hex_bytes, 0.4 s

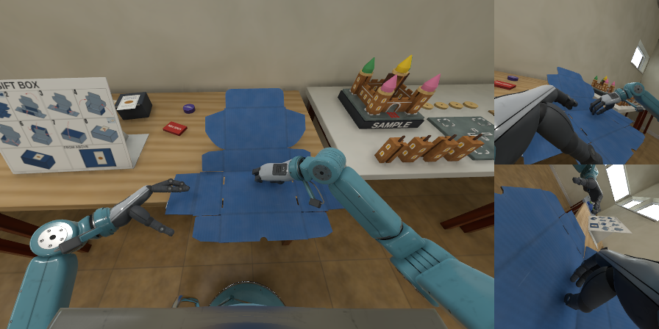R 66 480 315, -7 92 38, -98 -13 13, 23, tips 14 28 124, 21 66 125, 4 66 125. L -179 409 182, 91 40 -7, -17 23 -96, 96, tips 16 11 123, 21 -100 126, 4 -104 125. Base. Head 0 52. Camera 1300, 0 78 62, 100 0 0

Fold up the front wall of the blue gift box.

800800800800800800A878008008008008008008008008008B98F9902865564D5D000800800800800800800800800800800800800800800
